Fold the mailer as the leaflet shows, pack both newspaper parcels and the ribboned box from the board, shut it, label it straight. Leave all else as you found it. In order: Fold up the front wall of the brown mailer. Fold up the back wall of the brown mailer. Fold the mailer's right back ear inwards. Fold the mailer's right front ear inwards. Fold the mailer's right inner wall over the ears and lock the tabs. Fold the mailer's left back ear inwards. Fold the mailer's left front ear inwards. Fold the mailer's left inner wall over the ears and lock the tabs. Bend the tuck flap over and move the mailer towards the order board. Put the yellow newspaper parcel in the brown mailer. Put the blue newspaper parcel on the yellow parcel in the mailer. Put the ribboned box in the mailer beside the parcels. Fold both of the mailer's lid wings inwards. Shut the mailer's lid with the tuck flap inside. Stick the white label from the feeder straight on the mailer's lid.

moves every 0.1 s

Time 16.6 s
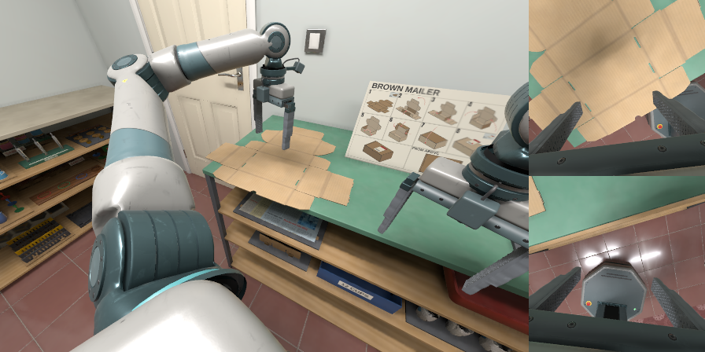C540 R570584293500600500561500420128e629528232 L505578390500600500561500421128e424529372 E553539

R500499499 L500499499
R500498499 L500497499
R500494499e500496501 L500494498e502494501
R500489498e500490501 L500488498e501489500
R499482498e500484501 L499482498e501482500
R499476498e500479501 L499476498e501477500
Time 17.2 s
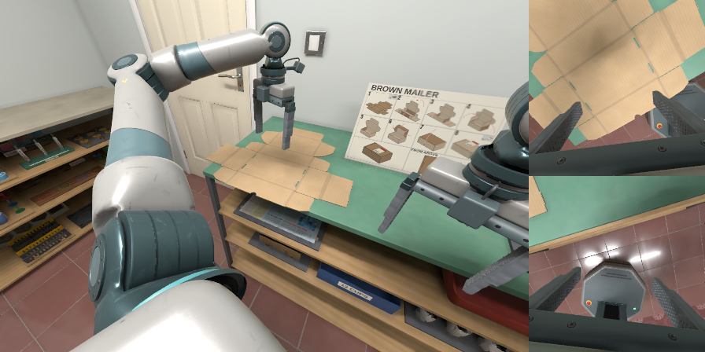C540 R571584293500600500561500420128e629527232 L505578390500600500561500421128e424529372 E553539

R499470499e499474501 L499469499e502473500
R500467499e499471501 L500466499e503471501
R500467499e499470500 L500466499e503470501
R500469498e500472500 L500468498e502470501
R500470498e500472501 L500470498e502470500
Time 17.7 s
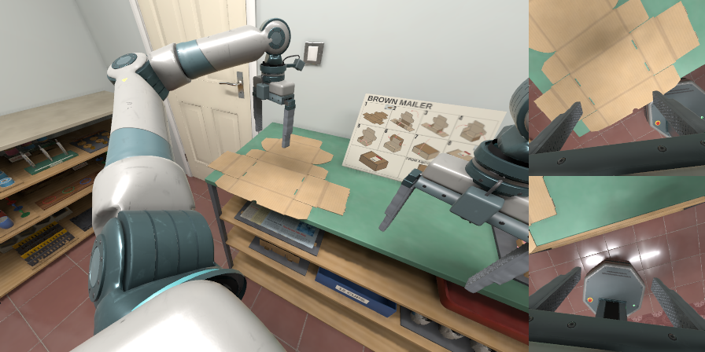C540 R570582293500600500561500420128e629526232 L505576390500600500561500421128e424529372 E553539

R500471498e500473501 L500470498e502471500
R500472499e500474501 L500471499e502472501
R500471499e500473501 L500470499e502471501
R500470499e500472501 L500470499e501470501
R500469498e500471501 L500469498e501469500
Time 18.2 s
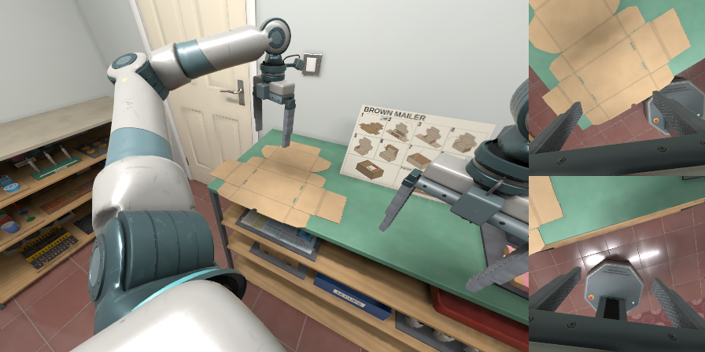C540 R570582293500600500561500420128e629527232 L505576390500600500561500421128e424529372 E553539

R500470498e500472501 L500470498e501470500
R500472498e500473501 L500471498e501471500
R500471499e500473501 L500471498e502472501
R500471499e500473501 L500470499e501471501
R499470499e500472501 L499470499e501470501
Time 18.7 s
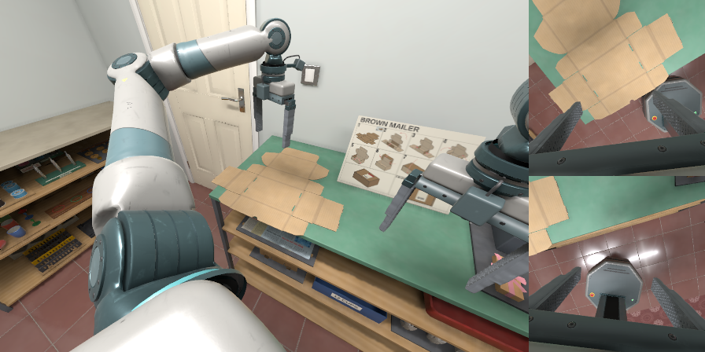C540 R571583293500600500561500420128e629527232 L505576390500600500561500421128e424529372 E553539

R499470498e500471501 L499469498e501469500
R499469498e500471501 L499469498e501469500
R500470498e500472501 L500469498e502470500
R500471498e500473501 L500470498e502471501
R500471498e500473501 L500470498e502471501
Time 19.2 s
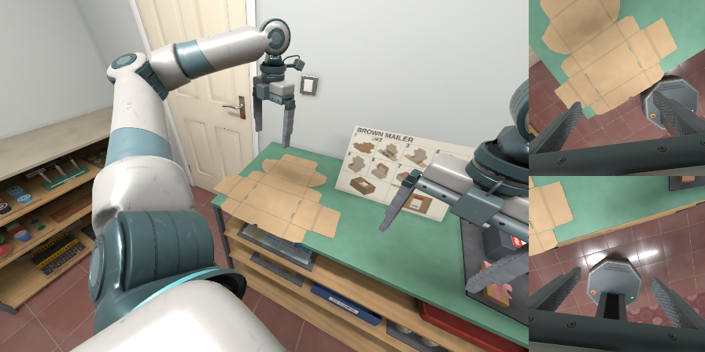C540 R570583293500600500561500420128e629527232 L505576390500600500561500421128e424529372 E553539

R500471498e500473501 L500471498e501471501
R500474499e500474501 L500474499e501471501
R500479499e501479501 L500479499e501475501
R500486499 L499485498e501484501
L499492498e502491501
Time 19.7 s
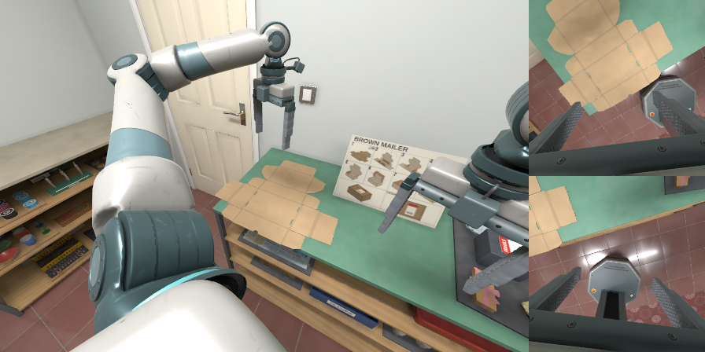C540 R571584293500600500561500420128e629528232 L505578390500600500561500421128e424529372 E553539

R499496498
hold
R499498498
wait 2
E495501
E475505
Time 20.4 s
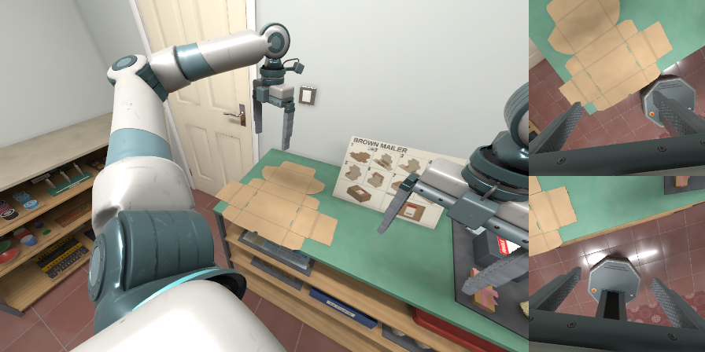C540 R570584293500600500561500421128e629528233 L504578390500600500561500421128e423530372 E552539

E444511
E409518
E381524
E366527
E366527
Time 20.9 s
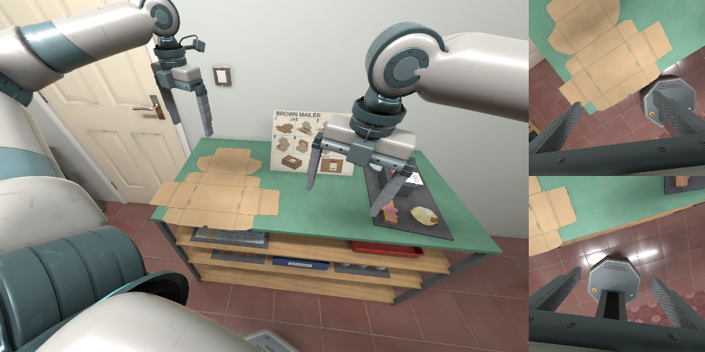C545 R534582318500600500590500456128e613526290 L432576376500600500590500456128e367528324 E526545

E382524
E411518
hold
hold
hold
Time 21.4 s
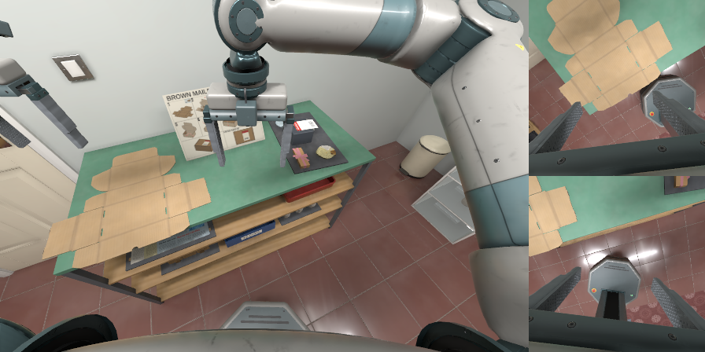C550 R491580326500600500600500499128e575524335 L375574334500600500600500499128e339526259 E501550

hold
hold
hold
hold
R509519514502500500494 L525509504500508500494
R517540528503500500489 L549519509500516500487
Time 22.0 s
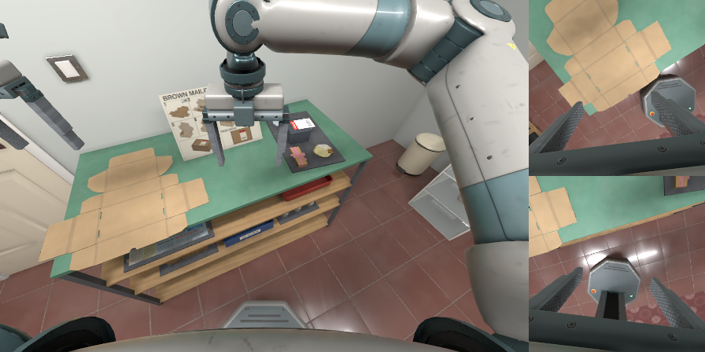C550 R492583328500600501600500500117e575524336 L377575334500600500600500496115e339525259 E500550

R525558541504500500500 L570528513500523500500e518478538
R529565547505500501494 L579532514500526500494e522478545
R529566548506500501500 L581533513500527499500e524487551
R527566547506500500495 L580534509500528499493
R526565546506500500500 L580534505500528499500
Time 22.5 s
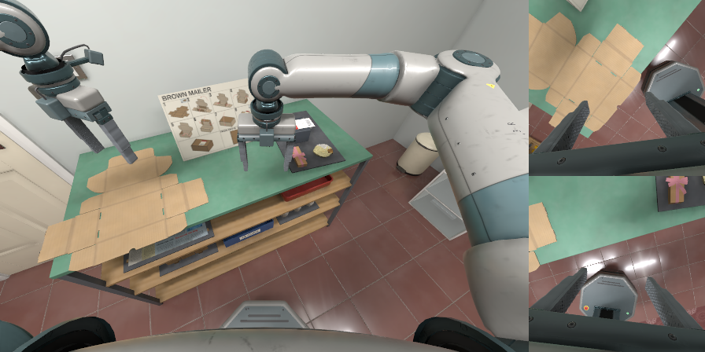C550 R501608346500600506600500500106e585541336 L405588339499600499593500462102e346518275 E500550

R526566546506500500494 L580535501500528498493
R528566547506500500500e521539495 L581535497500528498500e538493557
R528563545506500500500 L581535493500528498494e542494557
R521545533505500500500 L580535488500529499500e546496557
R512526518 L579535483500529499493e549501557
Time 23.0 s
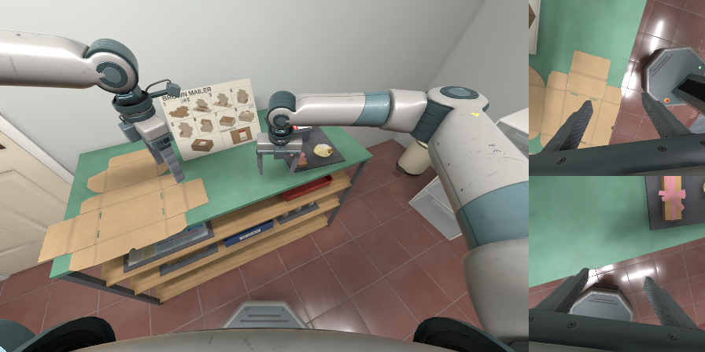C550 R510630361500599512600500500100e593556334 L433601338499600499575500433089e361515297 E500550

L577536479500529499500e554505557
L576536474500529498493e557508555
L574537470500530498500e561511553
L572537466500531498492e565515550
L570538462500531498500e569517547
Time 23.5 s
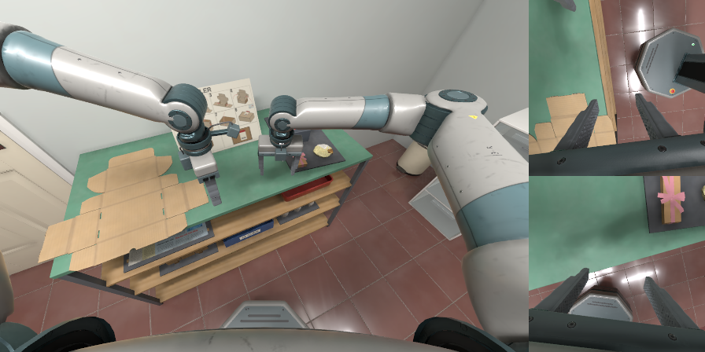C550 R511633363500599514600500500100e593557334 L464617327499600499539499408067e384517318 E500550

L568538458500531499493e573522545
L566538456500531499500e578526541
L562536456500530499500e576528536
L545526467500522499500e557522524
L526515480e531514513
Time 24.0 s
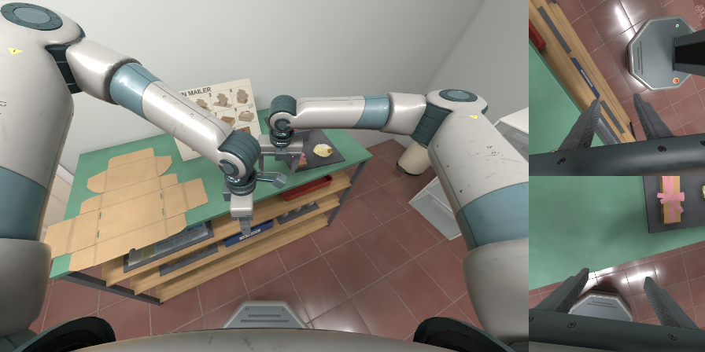C550 R511633363500599514600500500100e593557334 L487631312499600499502499400060e413526334 E500550

R500499499 Le512506504
hold
hold
hold
hold
hold
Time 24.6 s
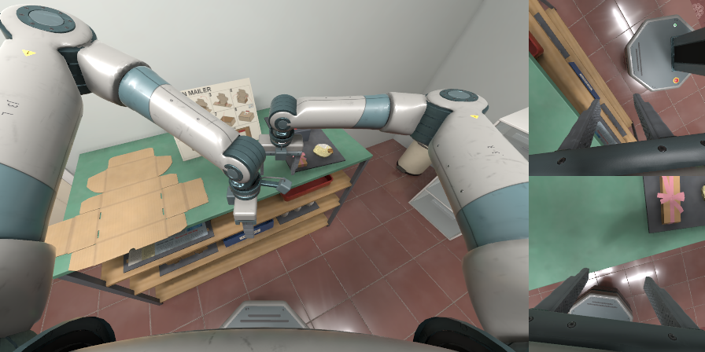C550 R511633363500599514600500500100e593557334 L489631311500600498500498400060e416527335 E500550

R500498499 L500499499
R500498498 L500498498
hold
hold
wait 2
B500503502
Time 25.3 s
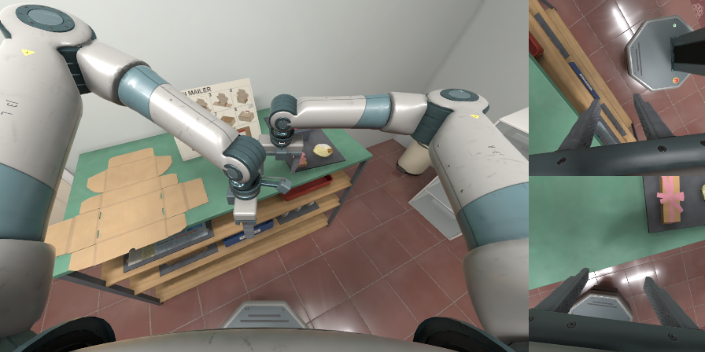C550 R511632363500599514600500500100e593557334 L489631311500600498500498400060e417526335 E500550

B502511509
B503523519
L495500500500500499500 B504536530
B505547539
R494498499 B506555546
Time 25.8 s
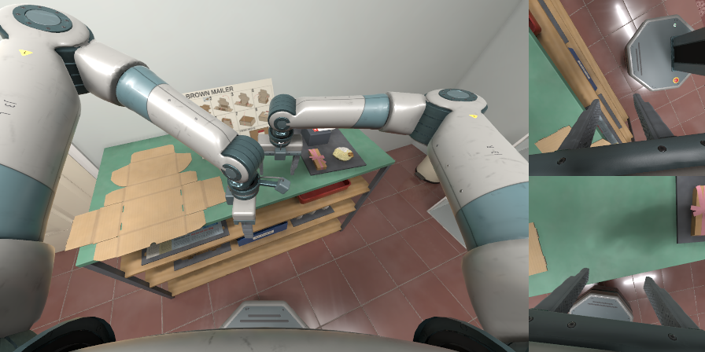C550 R510632363499599514600501500100e591557334 L487631311500600498500498400060e414526335 E500550

B507561551
B507565554
L502499498 B506566555
B506565555
B506562552
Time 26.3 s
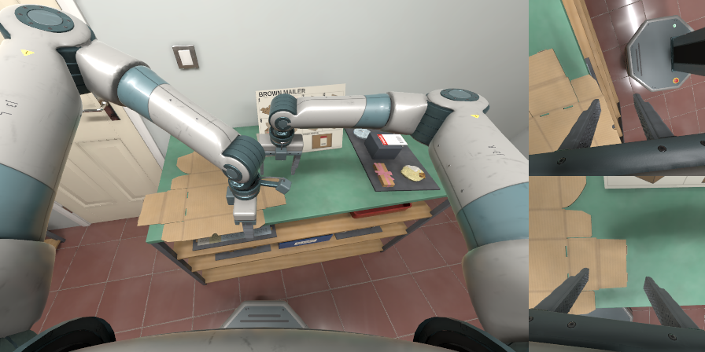C550 R511632363500599514600500500100e593556334 L489631310500600498500498400060e416526334 E500550

B506556547
B505548540
B504537532
B503526522
B502513512
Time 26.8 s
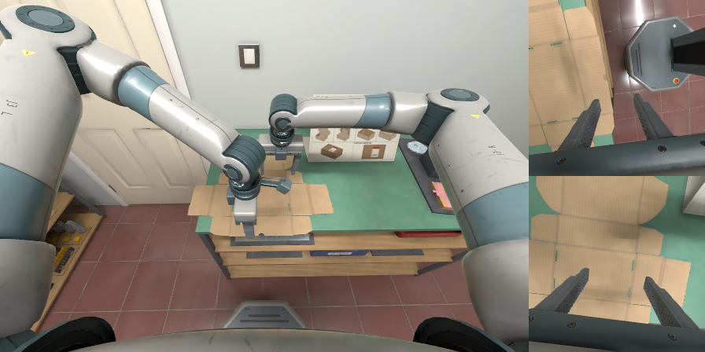C550 R512632363501599514600499500100e595556334 L490631310501600498500498400060e419526335 E500550

hold
hold
hold
hold
hold
